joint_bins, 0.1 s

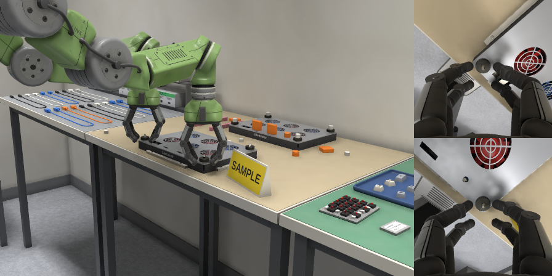R joints -9 -27 69 54 39 -119 93, 446 -145 42, -1 -3 -100, 72 -69 2, 31, tips 18 -23 146, 18 24 147, -18 23 146, -18 -23 146. L joints -11 -14 46 71 133 131 -80, 452 122 41, -3 0 -100, 72 -69 -2, 31, tips 19 24 147, 18 -24 146, -18 -24 147, -18 23 147. Torso joints 762. Base. Camera -273 -943 382, 65 71 -26, 74 -67 1

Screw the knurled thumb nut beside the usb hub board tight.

128 129 127 128 128 129 127 64 128 128 128 128 128 128 128 128 128 128 128 128 128 128 128 128 128 128 128 65 128 128 128 128 128 128 128 128 128 128 128 128 128 128 128 128
